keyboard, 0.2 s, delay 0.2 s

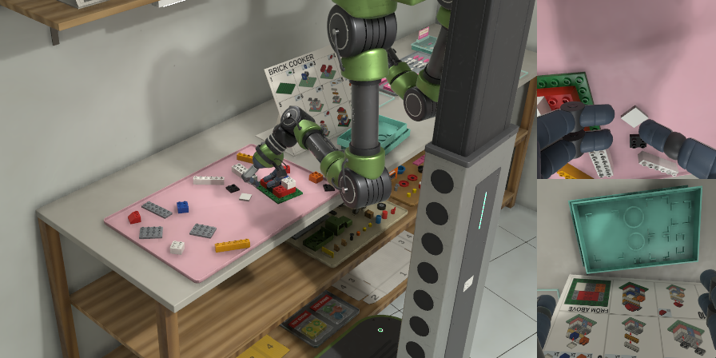R 352 1037 2296, 0 100 0, -61 0 -79, 126, tips 0 -75 146, 12 74 147, -12 74 147. L -5 1171 1844, -16 97 21, -89 -5 -45, 19, tips 0 19 130, 12 -18 130, -12 -18 130. Base. Camera 2034, 1 53 85, 100 -1 0

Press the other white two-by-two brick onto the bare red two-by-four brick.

L> a16 f1 s14 i5 q16 l1
